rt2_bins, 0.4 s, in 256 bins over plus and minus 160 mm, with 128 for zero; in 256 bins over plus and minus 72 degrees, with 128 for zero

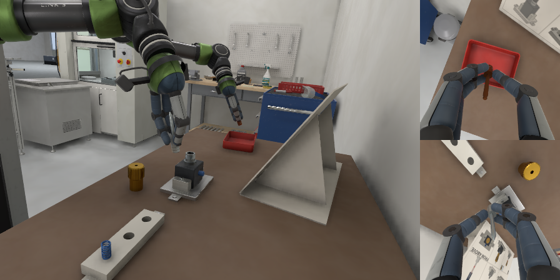R 554 -14 150, 16 10 -98, -79 62 -6, 5, tips 0 -11 145, 12 10 147, -12 12 147. L 592 461 107, 41 11 -91, 25 -97 0, 6, tips 0 12 145, 12 -11 147, -12 -12 147. Base. Camera 747 -446 296, -26 92 -30, 95 29 8

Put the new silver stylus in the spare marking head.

0 131 181 127 121 145 127 255 128 128 128 128 128 128 128 128 128 128 128 128 128 128 128 255 128 128 128 128 128 128 128 128 128 128 128 128
